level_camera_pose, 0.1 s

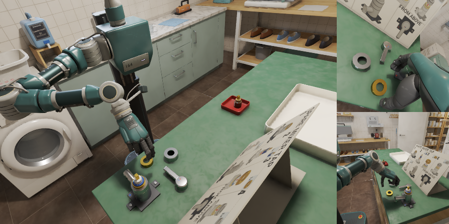R -153 518 466, -1 100 1, 58 1 -82, 74, tips 15 2 125, 24 91 126, 6 91 125, -10 41 66, -21 39 59. Camera 602, -8 62 78, 99 12 0
R462630367499600501558501418074t500500500i500500500m500500500r500500500l500500500

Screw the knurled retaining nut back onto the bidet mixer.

R462634367500600501558501419074t500501500m500499500l501499500
